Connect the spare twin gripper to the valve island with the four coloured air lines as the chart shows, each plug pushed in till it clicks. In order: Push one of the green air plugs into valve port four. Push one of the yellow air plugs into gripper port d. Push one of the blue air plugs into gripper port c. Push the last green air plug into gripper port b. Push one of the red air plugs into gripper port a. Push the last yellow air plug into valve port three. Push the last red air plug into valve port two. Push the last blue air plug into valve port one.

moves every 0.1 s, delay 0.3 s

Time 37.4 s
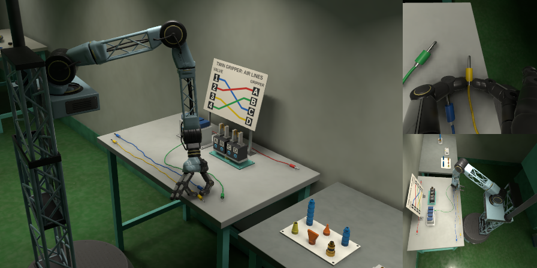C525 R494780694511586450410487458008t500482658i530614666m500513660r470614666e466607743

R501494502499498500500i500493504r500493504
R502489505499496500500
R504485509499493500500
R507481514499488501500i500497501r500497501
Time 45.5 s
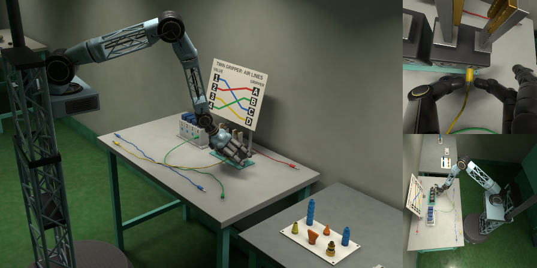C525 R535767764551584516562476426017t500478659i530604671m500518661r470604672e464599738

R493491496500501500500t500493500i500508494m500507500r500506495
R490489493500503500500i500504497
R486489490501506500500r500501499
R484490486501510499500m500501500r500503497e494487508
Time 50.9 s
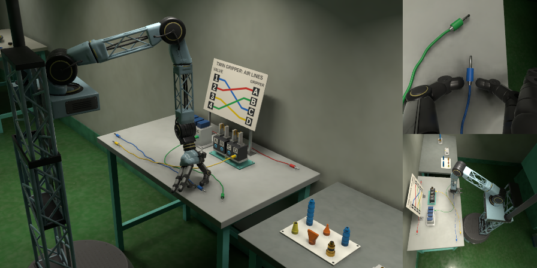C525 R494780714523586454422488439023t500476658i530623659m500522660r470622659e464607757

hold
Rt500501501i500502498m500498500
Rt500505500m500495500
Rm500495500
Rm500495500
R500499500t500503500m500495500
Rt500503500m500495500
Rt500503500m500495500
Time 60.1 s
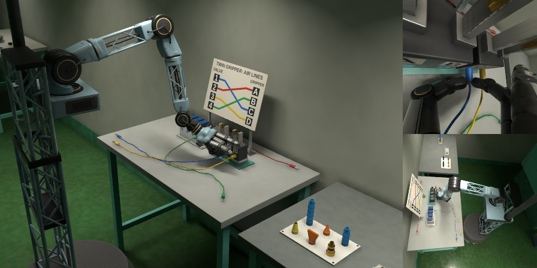C525 R527767774575564483541435435008t500483658i530603673m500513662r470595676e446611799

Rt500499500i500499501m500502500
Rt500499500i500500501m500502500r500502499
Rt500495500i500503498m500506500r500505498
Rt500495499i500510493m500505499r500515492
Rt500497499i500514491r500517491
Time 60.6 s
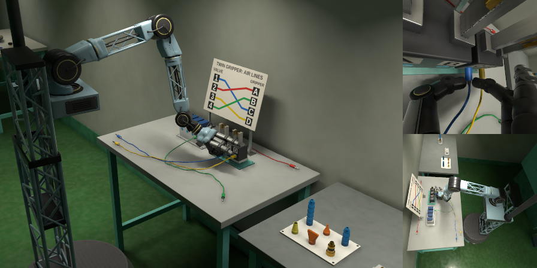C525 R527767773575564483540435435010t500481659i530604673m500514662r470595676e446611799

Rt500500499i500519486m500500499r500516490
R497498500t500498500i500513490m500502499r500514490
R495496500t500495500i500510491m500506499r500512491
R491493499501501500500t500494500i500506495m500507499
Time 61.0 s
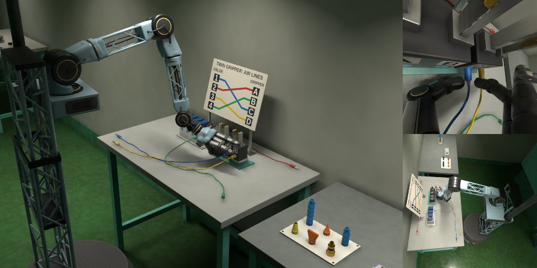C525 R527767773575564483540435435019t500477658i530608670m500519661r470607670e446611799

R489491497501502499500r500504496
R488488492503505499500m500503500r500501499
R489487487505508498500
R492488480507511496500
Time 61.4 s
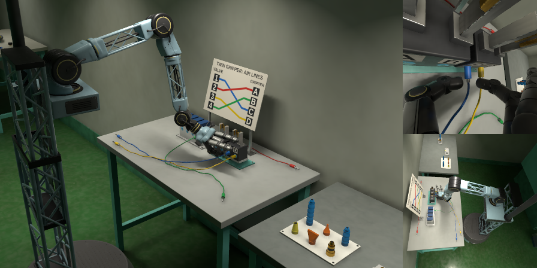C525 R525765773575564483540436435027t500474658i530622659m500524660r470623658e445609799

R495491475508513495500
R499492472509515494500
R500493471509516494500
R500496471507517494500
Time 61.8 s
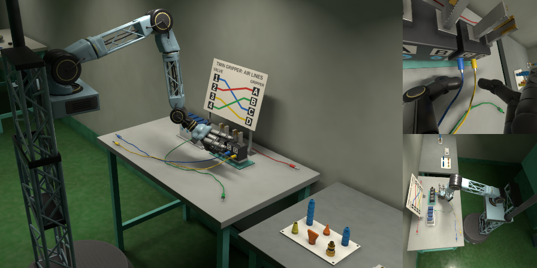C525 R521760768575562479530439427032t500471657i530625657m500526660r470625657e445604796

R501498471506517494500
R501500472506518494500
R501500471506518494500
R500502472505518495500
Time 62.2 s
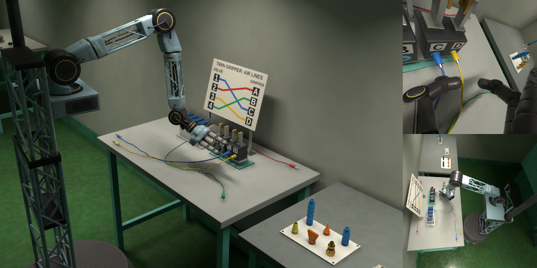C525 R520757756575559470508447415032t500471657i530625657m500526660r470624657e449603789

R500503473504518496500e505506495
R501504474504519497500
R501504475504519498500
R501505475505519498500
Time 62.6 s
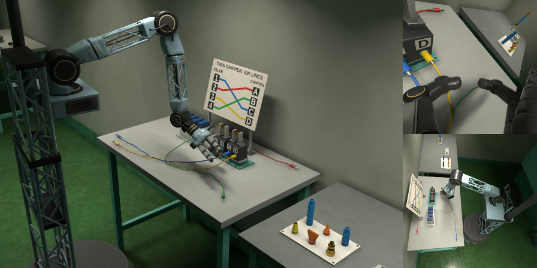C525 R520757744570556456482455412032t500471657i530625657m500526660r470624657e452605785

R501505475505519499500
R501506475506519500500
R502505476506519500500
R501506477506518500500
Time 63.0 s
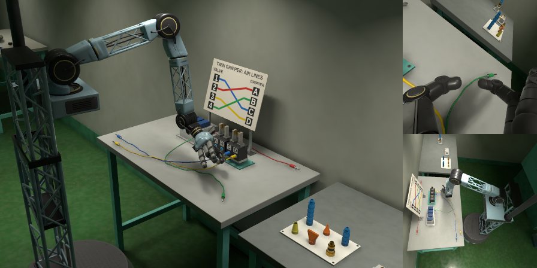C525 R521759733559557443457462418032t500471657i530625657m500526660r470624657e455607781

R501507478507518501500
R501507477507518501500
R502507477508518501500
R501508478509518501500
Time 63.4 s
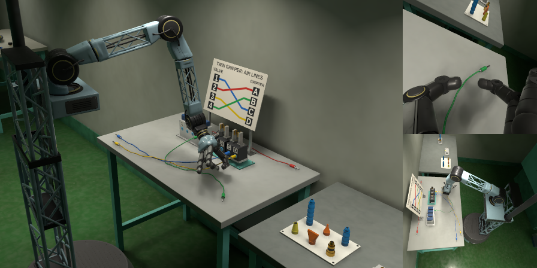C525 R521762722543562434436469430032t500471657i530625657m500526660r470624657e459608772

R501508479509517501500
R501509478509517500500
R501510479510517500500
R501511479510517499500
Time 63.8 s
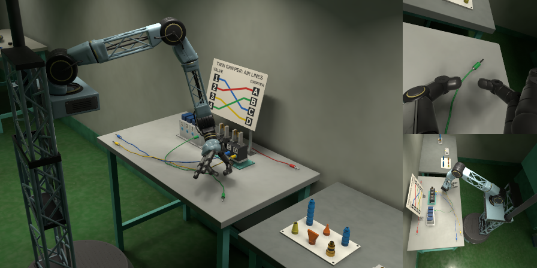C525 R521765713524570433420476446032t500471657i530625657m500526660r470624657e464608758

R501512479510516499500
R500512482509514499500
R501510485508511499500
R501507490506508499500
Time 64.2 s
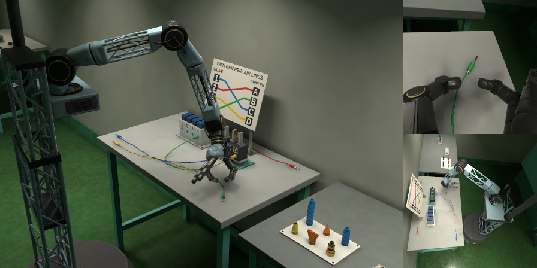C525 R521769704509578438408482464032t500471657i530625657m500526660r470624657e467610741

R501504493503505499500
R500502498502502499500
hold
hold
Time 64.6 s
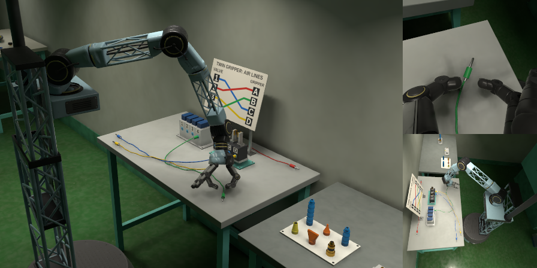C525 R521774699501584446403486478032t500471657i530625657m500526660r470624657e468612728

hold
hold
R500500499t500505500m500497500
R500501499t500503500m500498499
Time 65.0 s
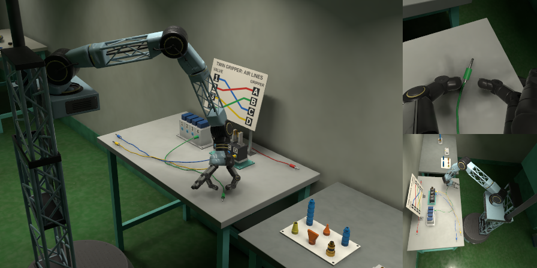C525 R521774698500585448403488480032t500471657i530625657m500526660r470624657e468612726

R501503499t500506499i500497502m500492497r500496503
R503504499499501500500t500502500i500500499m500498500r500500499
R503505499i500499500m500497499r500499500
R503505499500501500500t500505498i500495504m500491497r500496504
R503505499t500498500i500502499m500501501r500502499
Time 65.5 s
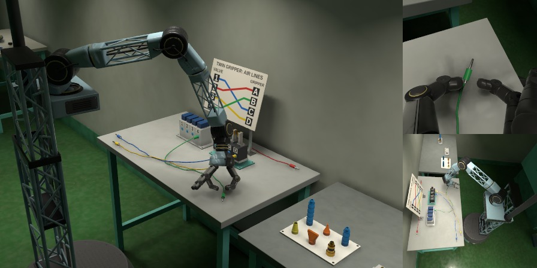C525 R521775697500585448403488480026t500474657i530624658m500523659r470624658e468613726

R502505499t500502499i500499501m500496499r500499501
R501505500t500498502i500504497m500505503r500503497
R500505500t500499501
R500506500
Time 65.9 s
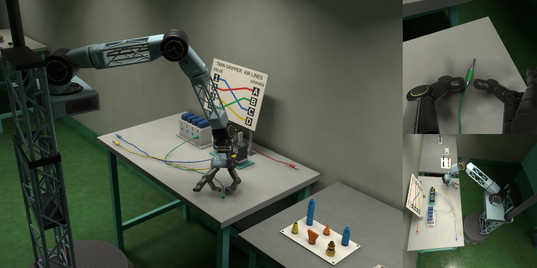C525 R522777697499585447402488482016t500478656i530621660m500517657r470622660e469616725

R500507500
R500506500
R500500500
hold
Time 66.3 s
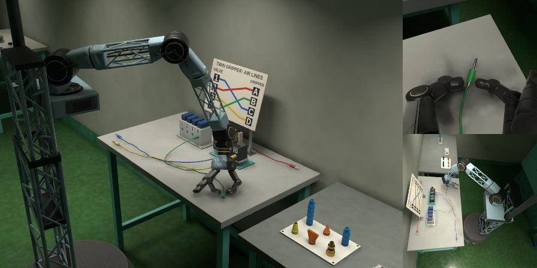C525 R523779697499585447402488482022t500476658i530625657m500521660r470624657e470618725

Rt500499501
hold
hold
hold
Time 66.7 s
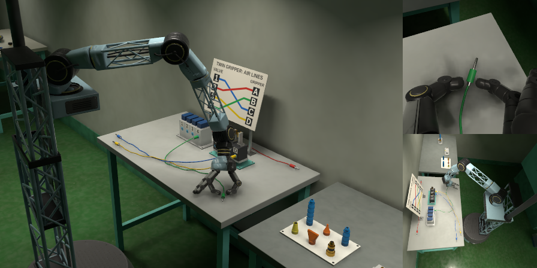C525 R523780697499585447402488482023t500476657i530625657m500522660r470624657e470619725

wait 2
R500499500t500502501m500498500
Rt500505501m500495500
Rt500505500
Rt500505500m500495500
Rt500504500m500495500
Rm500495500
Rt500504500m500495500
Rt500501498i500499501m500496498r500499501
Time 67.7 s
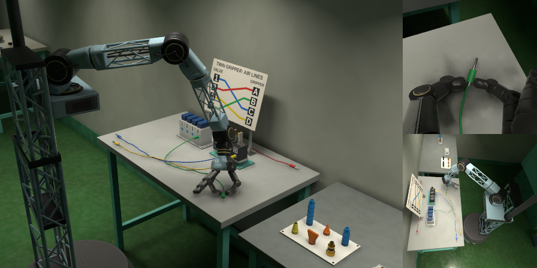C525 R523780697499585447402488482013t500480658i530625657m500517660r470624657e470619725

Rt500505495i500496503m500490493r500494505
Rt500509493i500492507m500483489r500493506
Rt500511493i500492506m500482489r500492506
Rt500512493i500492506r500492506
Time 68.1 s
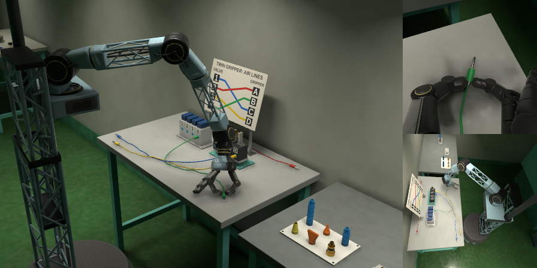C525 R523780697499585447402488482009t500482659i530625657m500514661r470624657e470619725

Ri500492506m500482489r500492506
Ri500492505r500492505
Ri500492505r500492505
Rt500512493i500492505m500483490r500492505
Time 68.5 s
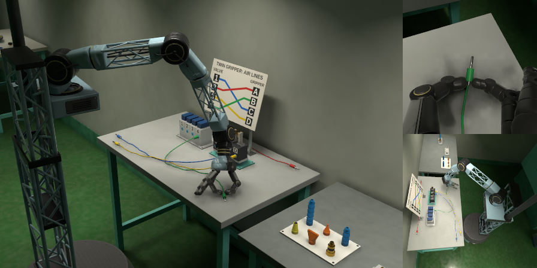C525 R523780697499585447402488482009t500482658i530616664m500513660r470616664e470619725

R500498501t500513493i500492505m500482490r500492505
R500494502500499500500i500492505r500492505
R499489505499496501500i500494503m500481489r500492505
R498485509499493502500r500492504
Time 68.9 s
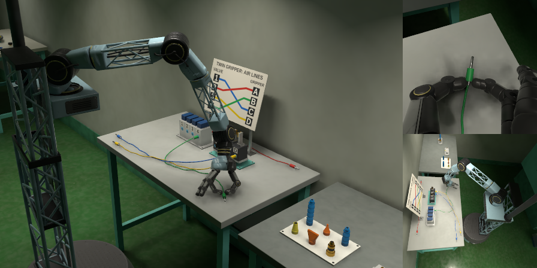C525 R522780697499585447403487482008t500482658i530606670m500513660r470610668e470619725

R496482515498488503500t500509495i500498501m500486492r500492504
R496480519498485503500i500497501
R495481523497482504500m500485491r500496502
R495483524497481504500t500510493m500484490
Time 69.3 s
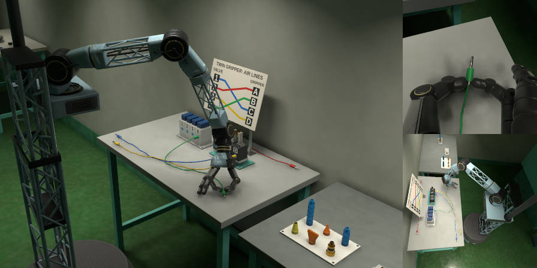C525 R522776699500585447404486477008t500482658i530598675m500514660r470601673e469615727

R494486525497481505500t500511493i500499500m500482489
R495487525496481504500t500512492m500481488
R495489525496481504500
R495491525496480504500
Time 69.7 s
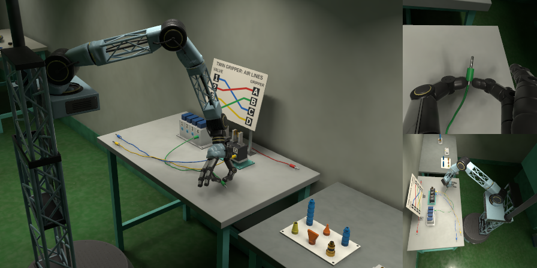C525 R521768707510583445413480454008t500482659i530595676m500513660r470595676e467606735

R494492524496480504500
R494492525496480503500
R494493526496481503500
R495494526496481503500
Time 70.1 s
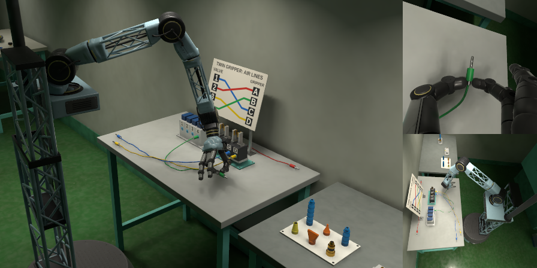C525 R519764718520581445431472434008t500482658i530595676m500513660r470595676e464600745

R495495525496480502500
R495495525496480502500
R494496526495480502500
R495497526495481501500
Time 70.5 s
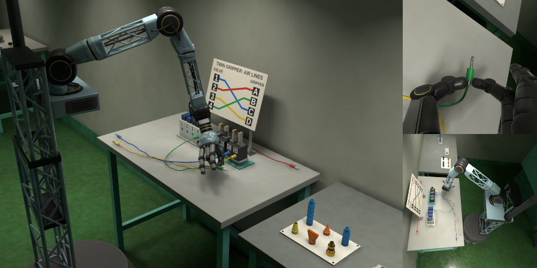C525 R517761728532579447453465419008t500482658i530595676m500513660r470595676e461596755

R495498526495481501500
R495498526495480501500
R495499525495480501500
R495501526495480500500
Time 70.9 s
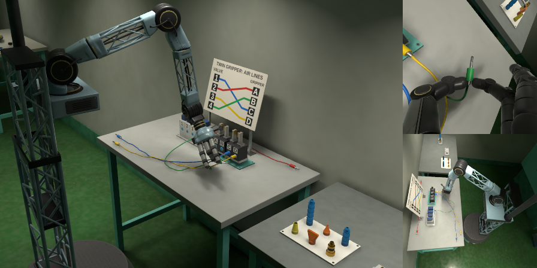C525 R515759739544577453479458412008t500482658i530595676m500513660r470595676e457594764

R496502525495480500500
R496504526495480500500
R496505525494481500500
R496506526494481500500
